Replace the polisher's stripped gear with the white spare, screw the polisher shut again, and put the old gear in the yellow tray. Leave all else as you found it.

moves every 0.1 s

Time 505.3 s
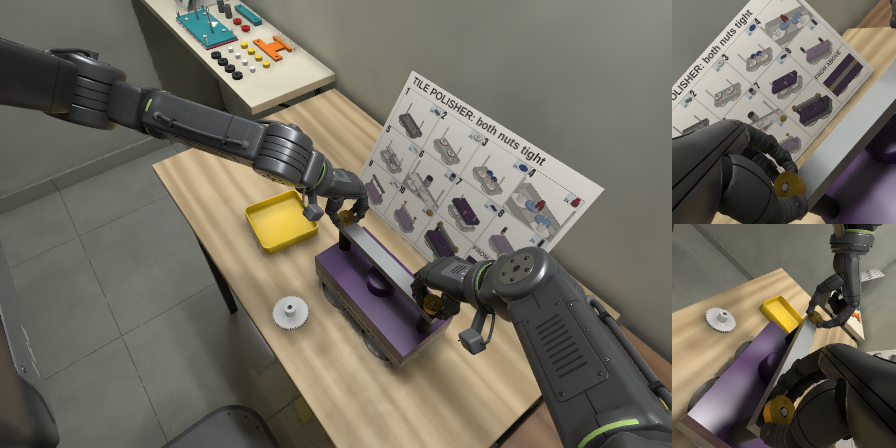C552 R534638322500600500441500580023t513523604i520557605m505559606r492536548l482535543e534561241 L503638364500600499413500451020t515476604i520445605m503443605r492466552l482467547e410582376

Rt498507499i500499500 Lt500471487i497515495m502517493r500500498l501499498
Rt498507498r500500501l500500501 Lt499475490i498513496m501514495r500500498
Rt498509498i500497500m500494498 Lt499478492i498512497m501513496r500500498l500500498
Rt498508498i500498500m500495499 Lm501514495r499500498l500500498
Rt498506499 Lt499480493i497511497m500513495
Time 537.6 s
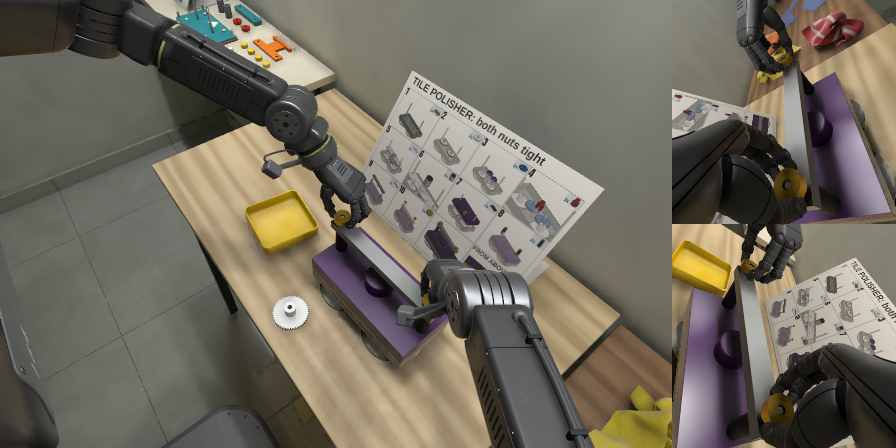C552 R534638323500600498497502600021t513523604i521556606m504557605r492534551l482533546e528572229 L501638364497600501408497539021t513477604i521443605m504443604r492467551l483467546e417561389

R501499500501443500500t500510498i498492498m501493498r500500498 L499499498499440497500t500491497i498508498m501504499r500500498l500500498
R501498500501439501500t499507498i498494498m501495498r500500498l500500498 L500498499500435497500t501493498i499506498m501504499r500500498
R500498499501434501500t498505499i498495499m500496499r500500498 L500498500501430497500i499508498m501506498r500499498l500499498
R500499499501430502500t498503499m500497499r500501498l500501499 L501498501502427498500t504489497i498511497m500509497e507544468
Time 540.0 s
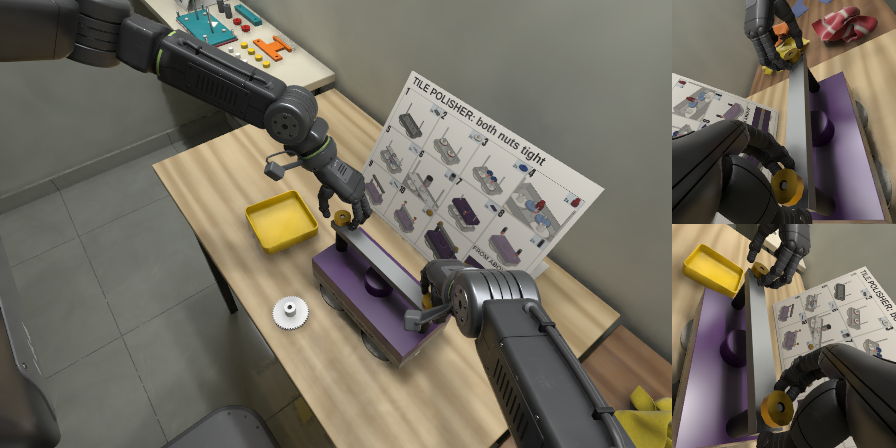C552 R535638322501600498504502600036t512516604i520564605m505564605r491534554l482533548e533565231 L501638364494600499411495545037t512486605i520436606m505435605r492466552l482467548e415564388

R498497501504563500500r500500502l500500502 L502496501496565496500t500499500r500500502l500500501
R500497501504568499500 L502496498495569496500l500500501
R501497501503571498500l501500501e470543515 L501496497494572497500r500500502l501501502
R502497500503567498500 L500496496494566497500e560499474
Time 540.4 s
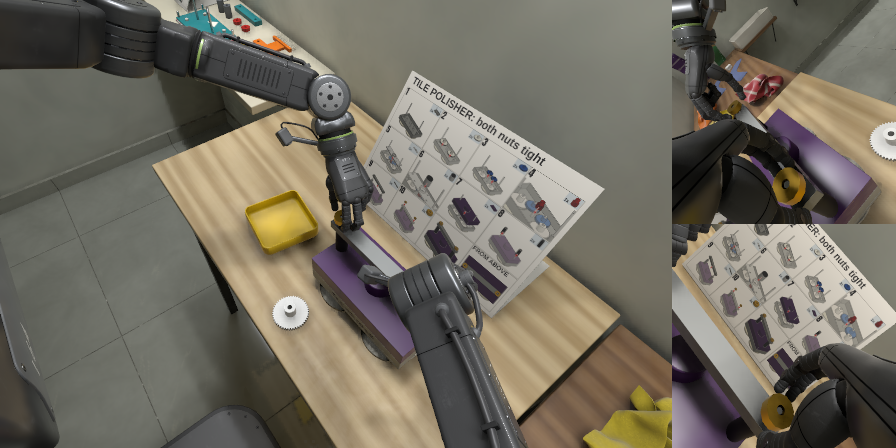C552 R534637323499600499568501574036t512515604i520564605m505564605r491534555l482533549e525577230 L501638365496600499464499593036t512485605i520436606m505436605r492466554l482467549e427566383

R501498500502548498500l500500501 L500496497496547498500
R500498499l500500501
L499498498499511500500
hold
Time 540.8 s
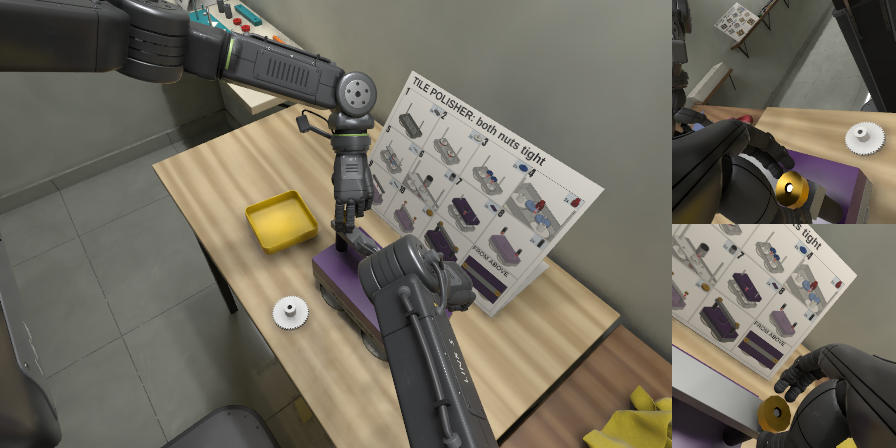C552 R535637323501600501587499548036t512515604i520564605m505564605r491534555l482533550e520583235 L501637364497600497494503600036t512485605i520436606m505436605r492466555l482467550e437565379

hold
R499500499
hold
Rt500503500i500497500m501497500 L499500500501500500500t500496500i500506500m501504500
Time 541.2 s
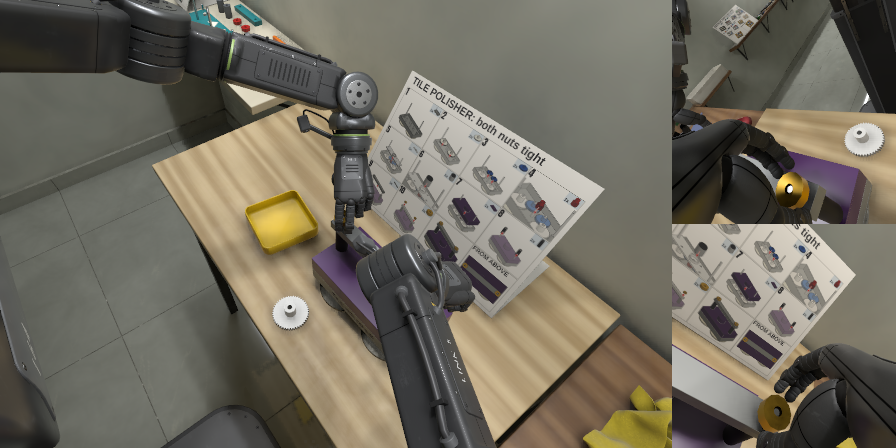C552 R535637323501600501588499548036t512515604i520564605m505564605r491534555l482533550e520583235 L501637364497600497495503600036t512485605i520436606m505436605r492466555l482467550e438565378

R500500500t500504500i500496500m501496500 L499500500502500498500t500495500m501505500
R500501500499501501500i500496500m500496500 L498500500503501496500t500495500i500506500m500505500
R500501500499500501500t500503500i500496500m500496500 L498500499503500496500t500499500m500501500
R499500500499493501500t500500501i500501500m499500500 L499500499502493498500t502482495i498511497m499508497r500500499l500500499
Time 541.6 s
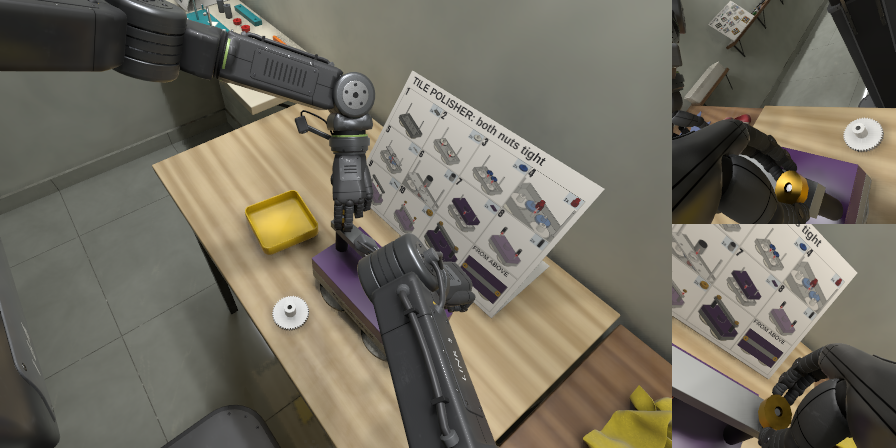C552 R535638323500600500588500548028t512519604i520559605m505559605r491534555l482533550e520583236 L501637364500600500495500600027t512481605i520442606m505441605r492466555l482467550e436565379

R499500500500474500500t501515497i499494499m500494498r500500499l500500499 L499500500501474499500t504464484i497520493m499517493r500500498l500500498
R499500499500454500500t504532488i498486496m499486495r500500497l501500498 L499500500501454500500t504464483i497520493m499517493e461500518
R500499499500440500500t505540479i498481493m499482491 L499500500500439499500t504467485r500500498l501500498
R500499499500434501500t505540477i498480492m499481491l501500498 L500500500500434499500t504469486i498519493r500500498l501499498
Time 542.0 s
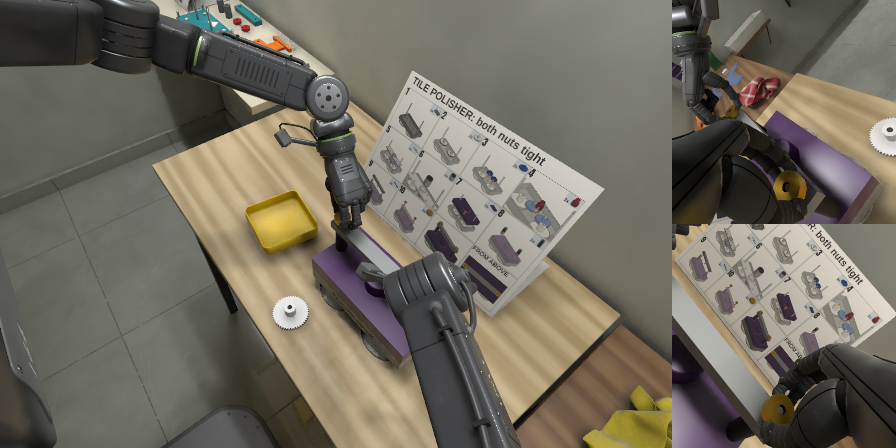C552 R534638323500600498556501583021t514524604i519557605m503557604r491534553l482533548e524578231 L501638364499600502450498587022t513477604i519443606m504442604r492466553l483467548e427565384

R500498499501435501500t505541476i498476491m500478490r500500498l501500498e530455498 L500500501499435499500t503474489i498517494m500513495r500500498e463487518
R501498500502439501500t504538479i498477492m502479491r500500498 L499500500499438498500t501481494i499513496m501509497r500500498l500500498e471490513
R502498500502442501500t502533484i496482494m501482493r500500498l500500498 L499500500499441498500t500487496i498509497m501506498r500500498l500500498
R503498501501444500500t505527489i492490497m496485495r500500498l500500498 L498499498498442497500t499491498i499507498m500504499r500500498
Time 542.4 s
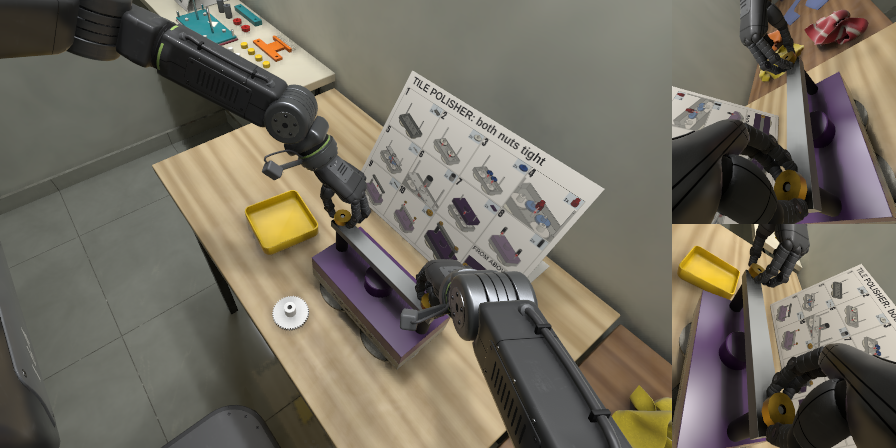C552 R534638322500600498492502600020t509524604i523554605m508559605r492534551l482533546e533565231 L501638364498600502407497537023t512478604i521443605m506442604r492466550l482467545e416562389

R503498501501442500500t508519494i494494498m495488497r500500498 L499499499499441497500t499494499i499505499m500503500r500500498l500500498
R503498501501438500500t506512497i496494498m499492498r500501498l500500498 L500500500500436497500t501494499i499506499l500499499
R502499501502433502500t501507499i498495499m500495499r500501498l500501498 L501500502501431498500t503492498i498508498m500509498r499499499l500499499
R500499501501430502500t496504499i498495499m501497499 L500500502501428498500t504487496i498511497m499512496
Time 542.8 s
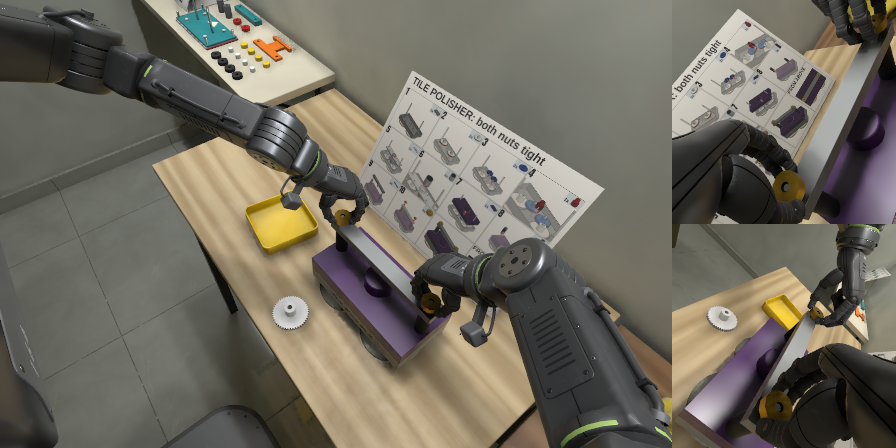C552 R535638323502600498432502573023t518523604i521560605m505557605r492535548l482533544e533564241 L501638364498600499404498471023t512477604i520443605m506440605r492466548l482466544e411572384

R499499500501437502500t494503499i499495499r500501499 L499499502502435498500r500499499l500499499e514536469
R498498500501457502500t494504499i499494499l500501500 L498499501502455498500t502483495i498511497r500499499
R499498499500477501500t496508498i498491498m500494498 L498499501502475499500t501481494i498512497m500511496
Rt498515496i498487497m500491497 Lr500499499
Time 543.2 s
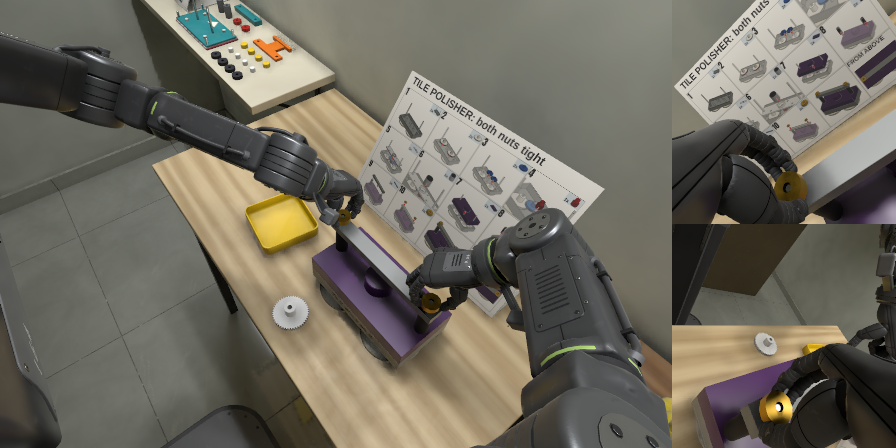C552 R535638323500600501406500535023t514523604i520559605m505558605r492535548l482535543e530565255 L502637364501600500428500431022t513478604i520444605m505442605r492465548l482465543e414581376

Rt499521493i498485496m500488496 Li498511497m500510497
R499499499t500520493r500501500 Lt500484495i498510497m499508497
Rt500517494i498487496m500489496r500501499 Lt500487497i498508498m499507498
R499499499500499499500t500511497i498492498m500494498 L498500500500500501500t500492498i499505499m500504499
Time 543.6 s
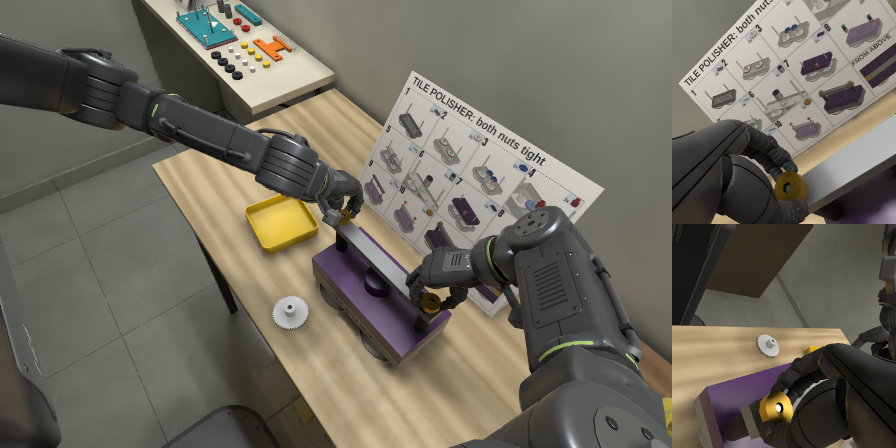C552 R535638323500600500406500534022t514523604i521558605m505557605r492536547l482535543e530565256 L502637364501600500429500429023t513478604i520444606m505442605r492464547l482465543e414582376

R498498498501499497500t500502500i499499500m500499500r500499500 L498499500498500503500t500498500i500501500m501501500
R497497497502507496500t500499500i500501500m500501500 L498498500497507504500t500501500i500499500m501499500
R497498497503527497500t500499500i500502500m500502500e509498466 L499498500497527503500t500501500i500499500m500499500
R497498497503547499500t500499500i500502500m500502500 L499499500497548502500t500502500i500499500m500498500
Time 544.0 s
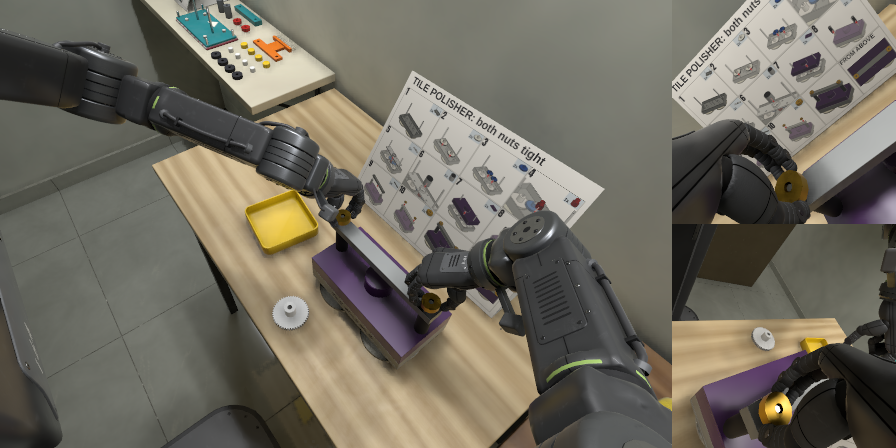C552 R535637323504600502411503546027t514521605i521561606m505559605r492535548l482535543e531565251 L502637364497600498420496440027t514480604i521442606m506440605r492464547l482465543e414580377

R498498497503561501500t500498500i500503500m500503500 L498499499497562500500t500502500i500498500m500498500
R498498498503567502500t500494500i500504500m500504500r500500502l500500501 L498499499497567498500t499505500i500494500m500495500r500500501l500501502
R497499498504567502500i499502500r500500503 L498498500497567497500t499504500i499494499r500501503l500501503
R496498500505564503500t499496500r500499503l500498504e497507465 L499497502497564497500i499497499r500503504l501502503
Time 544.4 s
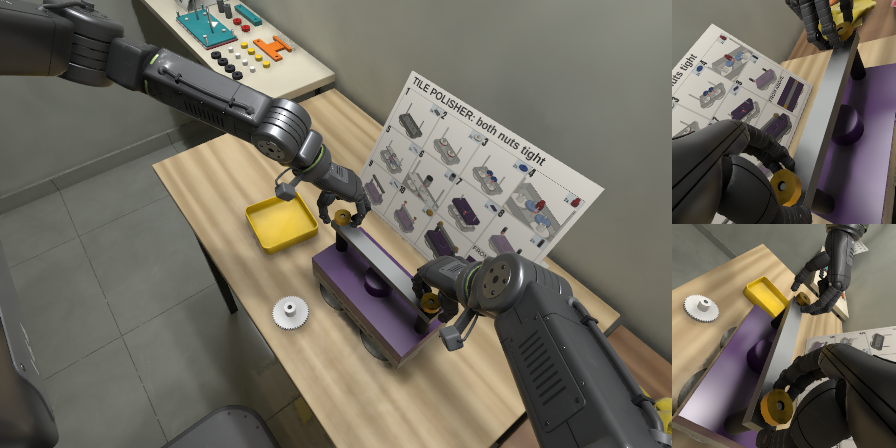C552 R535638322506600499463503593035t513516605i521564606m505563605r492535550l482535544e534563236 L501638363494600498400494507036t513484604i520436605m506435606r492465549l482466545e411570385

R495497501506562503500r500499505l500499503e486525469 L501496504497562496500r500501505l500501504
R496497502506561502500 L502496504497561496500m499501500
R499497501505564501500r500500504l501500501 L502496502496563496500r500500502
R501497501505568500500l500500501 L502496499495567496500r500500502l500500501
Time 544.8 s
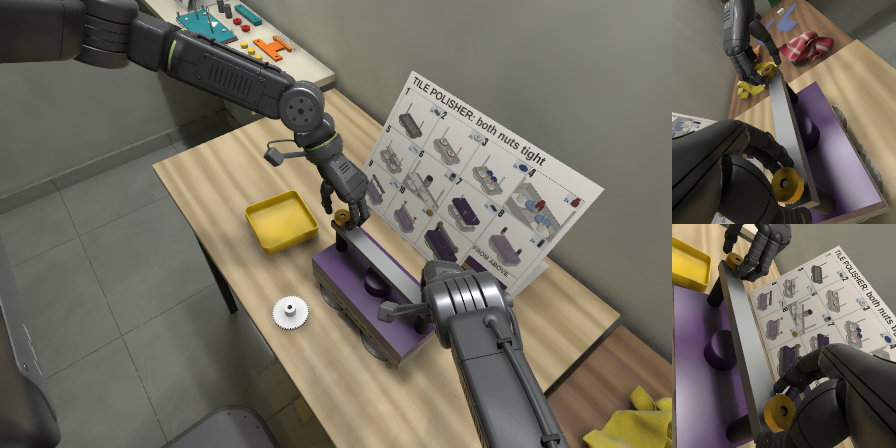C552 R533638322502600500526499596036t513515605i520564606m505564605r492534555l482533547e528572227 L501638365494600500426496567036t513485604i520436605m505436606r492466553l482467548e418564387

R502497500505571500500l500500501 L502496498494570497500l500500501
R503497499504573499500l500500501e466540523 L502496497494571497500r500500502l501500502e562501473
R503497499504559499500l501499502 L501496497495556497500e554496477
L501496497497535498500
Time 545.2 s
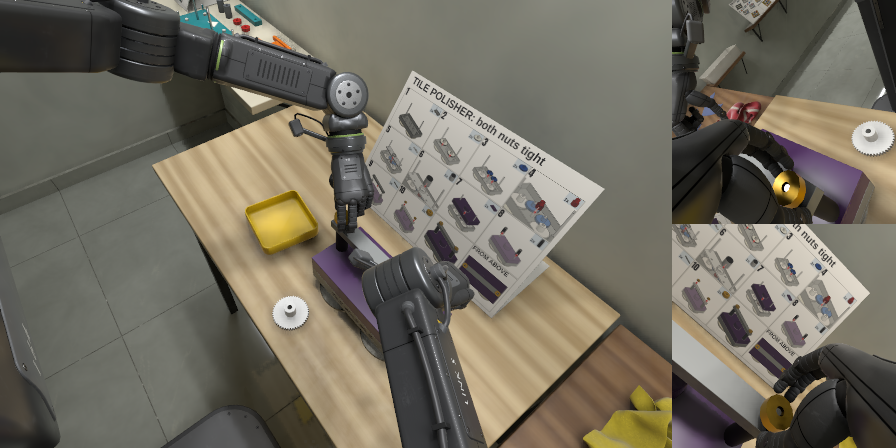C552 R534637323502600502582497557036t513515605i520564606m505564605r492534555l482533549e518585231 L501637365497600498486502599036t513485604i520436605m505436606r492466555l482467550e434566380

R500498499501518498500l500500501
Rl500500501
R499499499500503499500
L498499499500501500500
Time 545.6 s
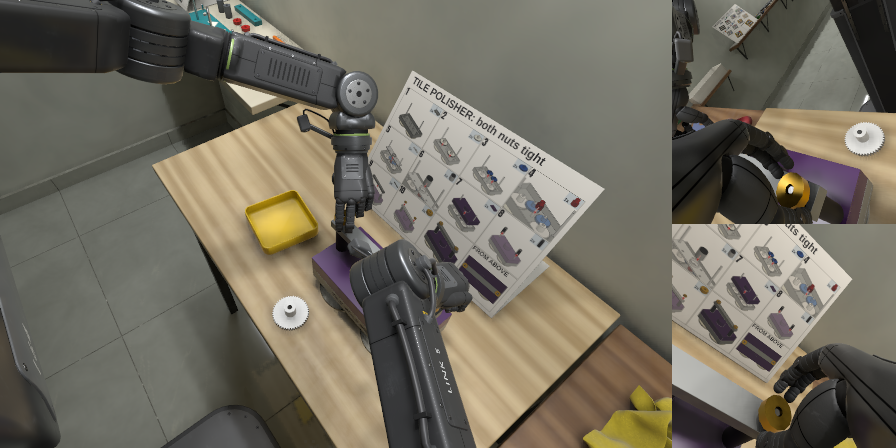C552 R534637323504600503587496548036t513515605i520564606m505564605r492534555l482533550e516587234 L501637364497600497495503600036t513485604i520436605m505436606r492466555l482467550e438565378

hold
hold
R500500499498501502500t500501500i500498500m500499500 L499500500502501498500t500499500m500502500
R500500499497501504500t500505500i500494500m500495500 L499501500503501497500t500495500i500504500m500506500
R500500500 L498501500503500497500
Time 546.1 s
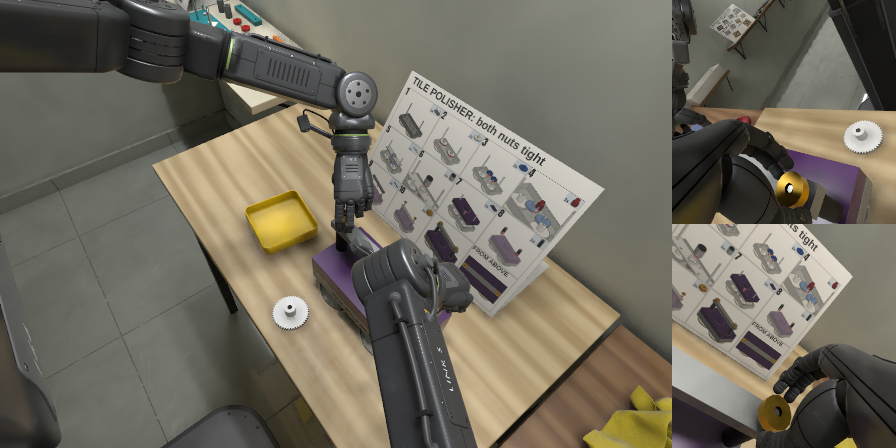C552 R534637322502600501588498548033t513516605i520562606m505562605r492534555l482532550e516587234 L501637364498600499496501600033t513484604i520437605m505438606r492466555l482467550e437565379

R500500500498496502500t500505500i500495500m500495500 L499500499502496498500t500495500i500504500m500505500
R499500500499478501500t500505499i500496499m500498499 L499500500501477499500t500496500i500504500
R499500499499457500500t502525492i498487496m500489496r500500498l500501498 L499500500501457499500t500492498m500505498
R499500499500441500500t505540480i497479492m499482491l501500498e529467477 L498500500500440499500t502477492i499510497m500512495r500500498l500500498e450498522
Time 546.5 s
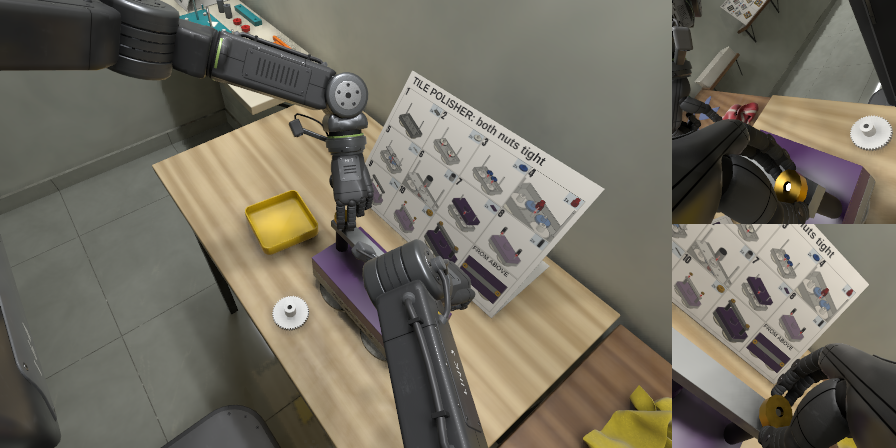C552 R534638323500600499578501563024t513521604i520556605m505557604r492534555l482533550e518585232 L501638365499600501478499597025t512479605i520441605m505441606r492466555l482467550e431565382

R499499498500434501500t505541477i497479491m499481491r500500497l501500498 L499499500500432499500t505465483i498517494m500519490
R500499499501435501500t504538480i498479492l501500498 L499498500499432499500t505463481i498519493m499522490r500500497l500500498
R501499499501439501500t503533484i498480493m501483493r500500498l500500498 L499498499499435498500t505463481i497520493m499523489l500500498e467491513
R501499499501442501500t502527489i498484495m502487495r500500498l500500498 L498498498498439497500t505467484i497518494m499520491r500500498
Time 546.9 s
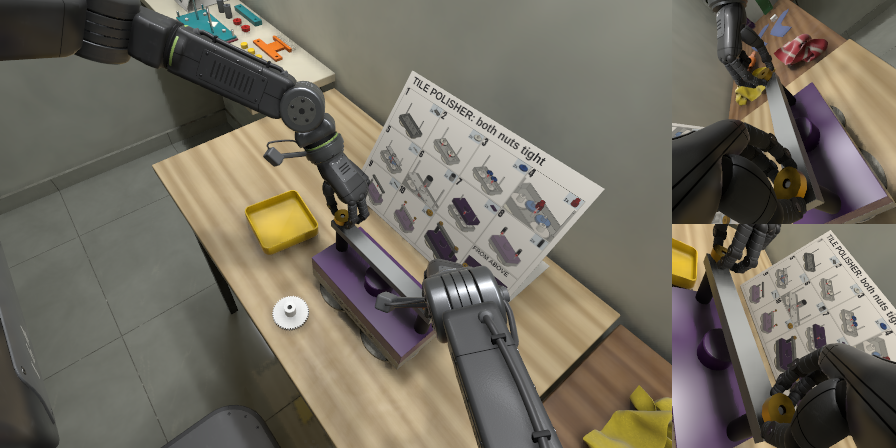C552 R534638322500600498519502598020t513524604i521556605m504557604r492534552l483533547e528572229 L501638365497600502419496558019t513476604i521442605m501445604r492466553l482467548e418562388

R502499499501443501500t502520493i497488497m501490497r500500498l500500498 L499498497498440497500t503473489i497515496m504514495r500500498l501500498
R502499499501442501500t502514496i498491498m500492498r500500498 L500498498499440497500t501480493i498511497m506509497r500500498
R501498500502438501500t501509498i498493499m500494499r500500498l500500498 L500498498500435497500t500487496i498508498m504507498r500500498l500500498
R500498500502434501500t498506499i498494499m501496500r500500498 L500498498501431497500t501491498i497506499m502507498r500500498l500500498
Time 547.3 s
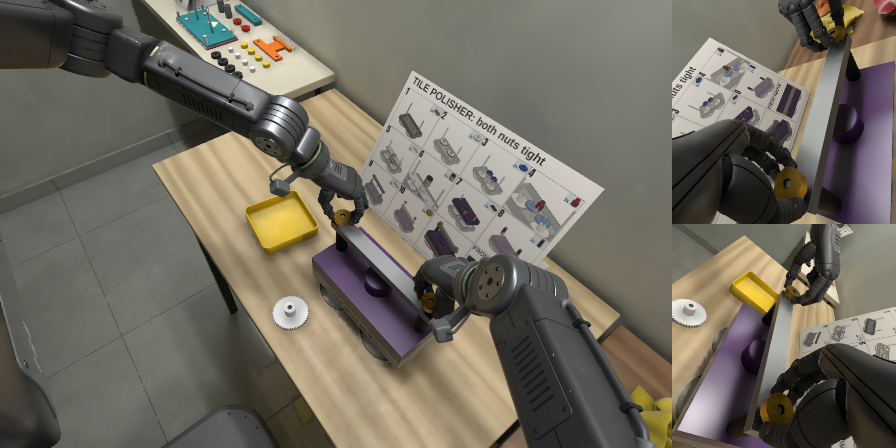C552 R534638322501600497458503591022t515522604i521557606m505557605r492534550l482533545e532566235 L501638365498600500400498498021t512476604i522442605m504443606r492466550l483467546e411569386

R499499500502430502500t497504499i499495499m501498500l500501499 L501498499501427498500t502495499i497505499m501506498r500500498e509544467
R499499499501434502500t497503499r499501499e490497564 L500498500501431498500t502497499i498504499m501505498r499499498l500499498
R499499499501452502500t497502499i499496499m500498499r499502500 L500498500502449499500t502497500i499503500m501504499r499499499l500499499
Rt498504500i499495499m500497499r500501501l500500501 Lt503494499i499504499m500504499r499498500l500499500
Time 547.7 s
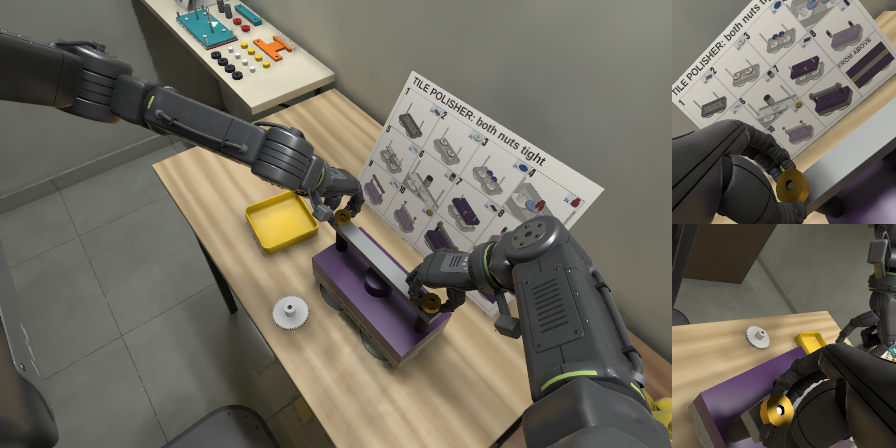C552 R534638323501600500410501543024t513521604i521557606m505558605r492535548l482534544e530567252 L501638365500600499426499433024t511479604i520442605m505444605r492466548l482466544e413581377

Rt499509498i499493498m500495498 L499499498502487500500t504487497i499506499m500506498
Rt500517495i498489497m500492497 Lt505481495i499508498m499507497r500499500
Rt500519494i498488496m500491496r500501499l500501499 L500499498t504483495i499507498r500499499l500500499
R499499499500499500500t501516495i498490497m500492497 Lt504485496i499508498
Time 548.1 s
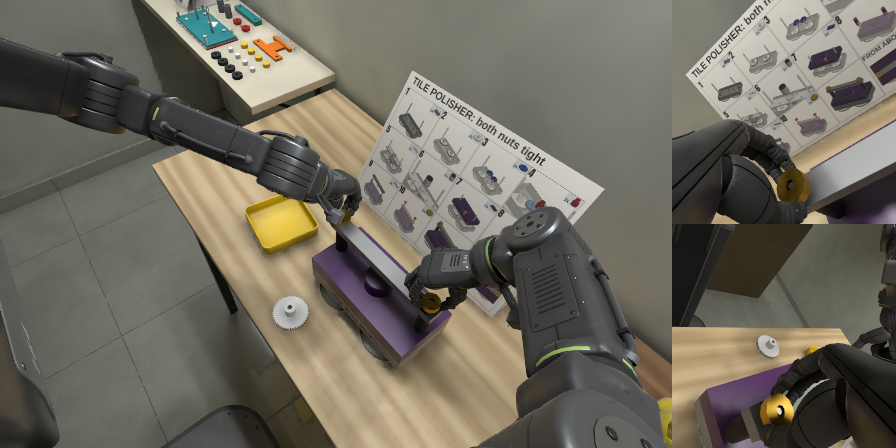C552 R534637323500600500406500534023t512522604i520557605m505557605r492535549l482534545e529566255 L501637365500600500434500425022t512478604i519442605m505444605r491465548l482465544e415583375

Rt501514496r499501498 L500499499500500500500t504487497i499507498m500507498
Ri498491498m500493498l500501499 Lm500506498
Rt500510498i499494499m500495499r500500499 Lt503491498i500505499m500504499
R499498499501499498500t500503500i500498500m500499500r501500500l500499500 L500498498498500502500t501497500i500501500m500501500
R499498499502504497500t500499500i500501500m500501500r501500501l500499501 L501497498497505504500t500501500i500499500m500499500
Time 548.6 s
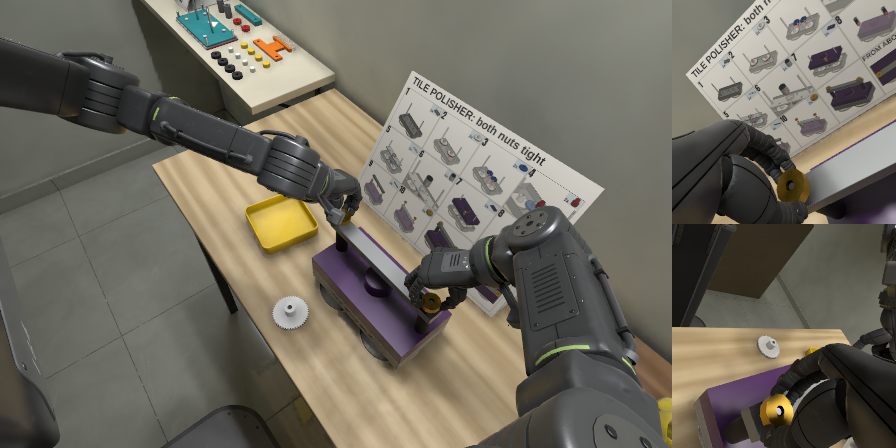C552 R534637323500600500406500534024t512521604i521557606m505558605r492536548l482535543e529566255 L501637365500600500434500425024t512479605i519442605m505444606r491464548l482466543e415583375

R499498498502523497500t500499500r500500501 L501498498497524503500i500499500m500499500
R499498498502544498500t500499499i500502499m500502499e509500456 L500498498497545502500t500502500i500498500m500498500
R499499498503559500500t500498500i500502500m500503500 L499499498497561500500t500502500i500497500m500498500
R499498498503567501500t500496500i500505500m500505500r500499501l501500501 L498498499497568499500t500505500i500495500m500494499r500500501l500500501
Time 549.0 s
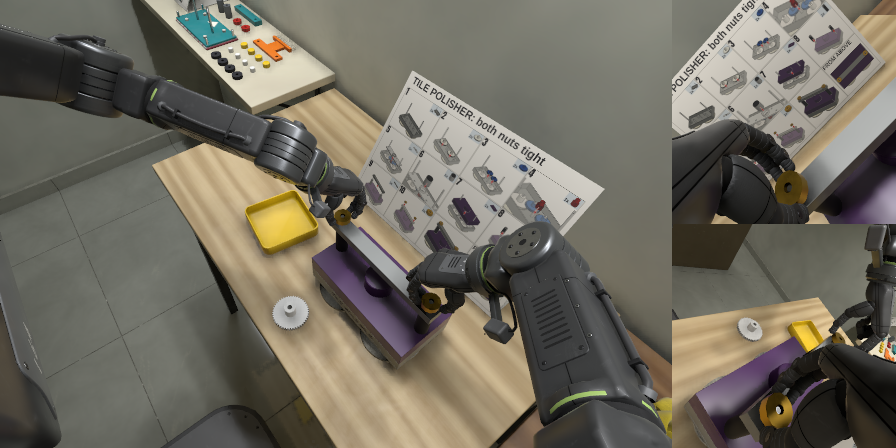C552 R534637323504600500423503564028t512519604i521560605m505560605r492536549l481534544e532566244 L502637364495600498411495454029t512481605i519440605m505441606r491464548l482466543e412578380

R499498498504568502500t500496500i499505499l501499503 L498499500497569497500t501504500i500497500m500494499l500501503
R497498499504566502500i499503499r500498503l500500503e498504462 L498498501496568497500m500495499r500502505
R496498500505563502500i499500500r500498503l500500503 L499497503496565496500m500499500r500501503l501501505
R496497501506562502500r500498503l500500502 L501496505497563496500
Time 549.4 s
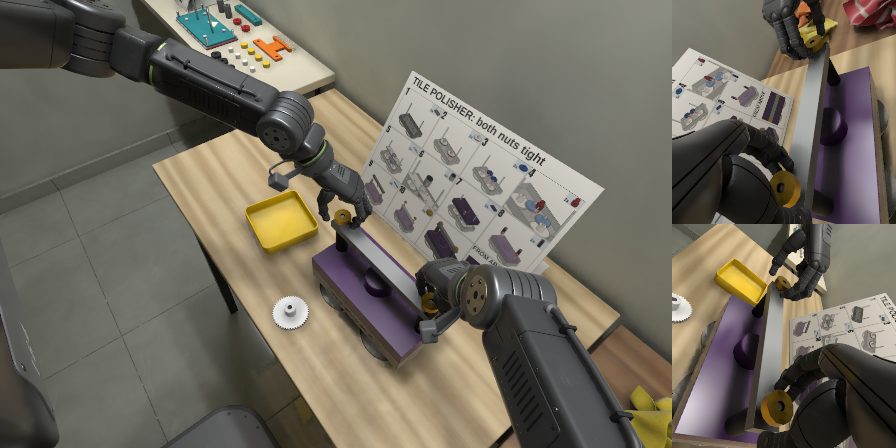C552 R534638322504600498484502599036t512516604i520564605m505564605r492534551l482534547e532567231 L501638363493600498404494527037t512485605i519437605m505435605r491466551l482467546e413566387

R498497502506564501500r500499502 L502496504496564496500r500500502l501501503
R500497501505567500500r500500502l500500501 L502496501496568496500l500500502
R501497501504570499500l500500501 L501497498495571497500
R503497500504572499500 L500497497494572497500r500500502e562502474
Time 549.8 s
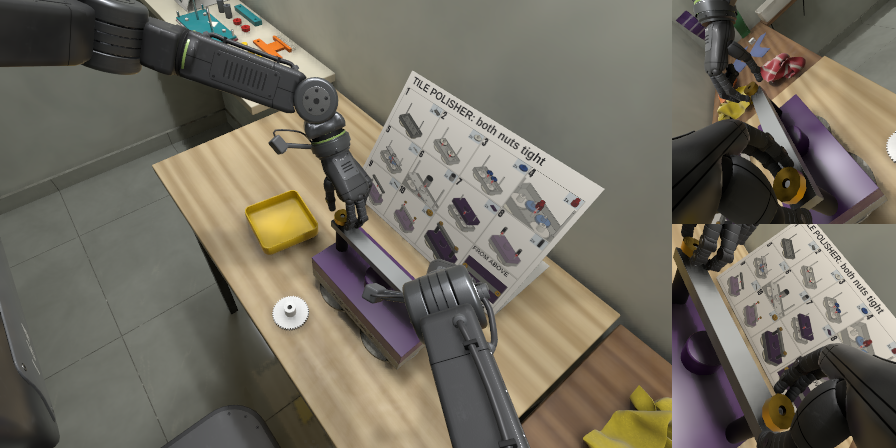C552 R533637322501600500551499586036t512516604i520563605m505564605r492533554l482534549e523579228 L501638365495600500445498583037t512485605i519437605m505436605r492466553l482467550e424566384

R502498499503560499500r500501502l501499501 L500497497495560498500
R501498498502539499500 L500496497496538499500
R499499498501520498500l500499501 L499497498498519500500
Lr500501501
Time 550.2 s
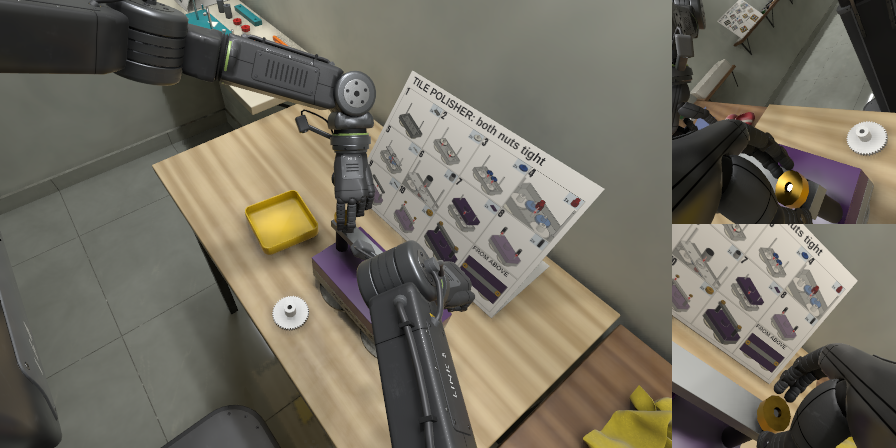C552 R534637323502600502586497550036t512516604i520563605m505564605r492534556l482533550e515588233 L502637364497600497493503600037t512485605i519437605m505436605r492466555l482467550e437566378

hold
hold
Ri500499500 L499499499501500499500t500499500
R500500500499500502500t500504500i500495500m500496500 L499500499502500498500t500494500i501505500m501505500
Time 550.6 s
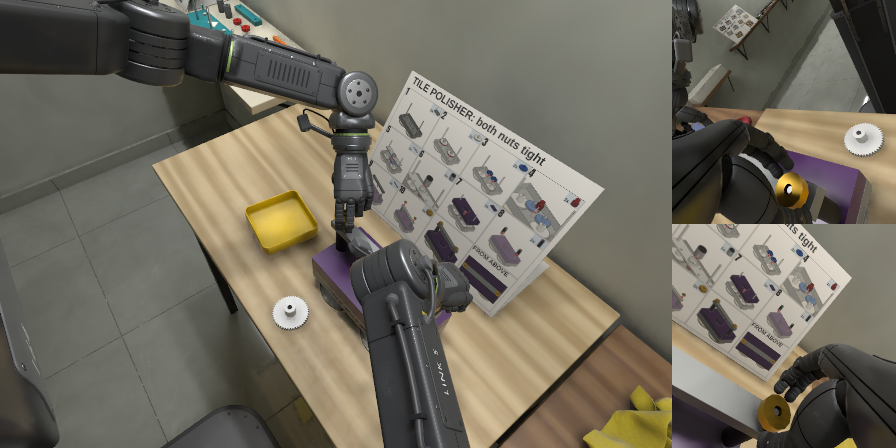C552 R534637322503600502588496548036t512516604i520563605m505564605r492534556l482533550e514588234 L501637364496600497495503600036t512485605i519437605m505436605r492467556l482467550e437566378

R500501500498500503500 L499501500503501496500
R500501500498500503500i500495500m500496500 Lt500495500i500505500m500505500
R500500500498496502500t500504500i500497500m500496500 L498500499502496498500t500499500i500501500m500501500
R500500500499479501500t501508499i500495499m500497499r500500499 L499500499501478499500t501484496i499507499m499507498r500500499l500500499e480498511
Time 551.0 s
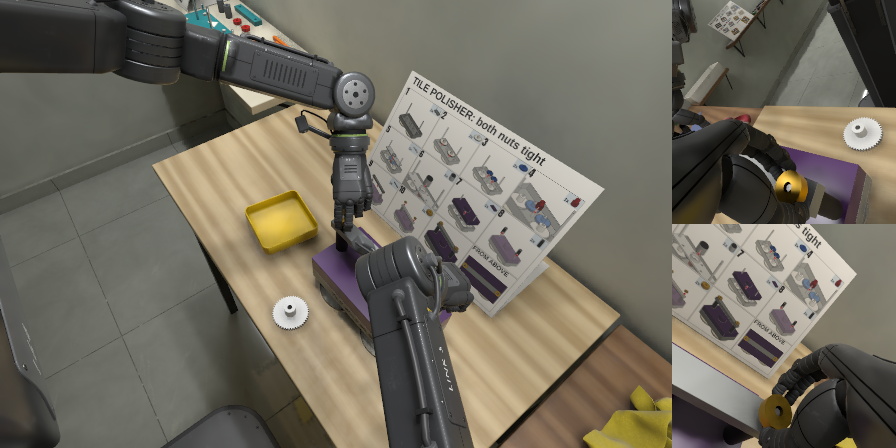C552 R534637323500600500587500549027t512519604i520558606m505559605r492534556l482533550e515588234 L501637365500600500495500600027t513480605i520441605m505441605r492467556l482467550e436566379

R499499500499458500500t503528490i498485495m500488495r500500498l500501498 L499500499501457499500t504467486i498516495m499516494r500500498l500500498
R499499499500442500500t506544475i497477490m499480490r500500497l501500498 L499500500500441499500t506457475i497523491m499522489r500500497l501500498
R499499498500434501500t506544474i497477490l501500498e535459482 L499499499500434499500t505463481i497520493m500518492l501500498e452493521
R500499498501435501500t506542475i498476490m500480491r500500498l501500498 L499499500499435499500t504467485i497519494m500517493r500500498l501499498
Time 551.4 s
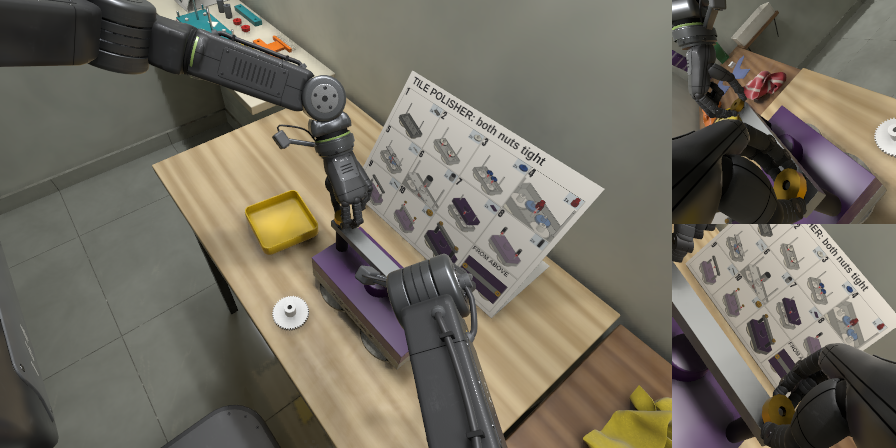C552 R533638323500600498552502586021t513524603i516557605m501556603r492534553l482533548e522580229 L501638365499600502445498584021t512476604i520443605m504443604r492467553l482467548e423565385

R502499498501438501500t504538480i500476491m503482493r500500498 L499499499499438499500t503474489i498515495m500513495r500500498
R503499499501442501500t501533484i503478493m505485494r500500498l500500498 L499499499498441498500t502481493i498511497m500510497r500500498l500500498e474500506
R503499500501443501500t497527488i503480494m506488495r500500498l500500498 L499499498498442498500t501486496i499509498m501507498r500500498l500500498
R502499500501442501500t494521492i503484495m503490496r499500498 L499499498499441497500t501490498i498506499m501505499r500500498
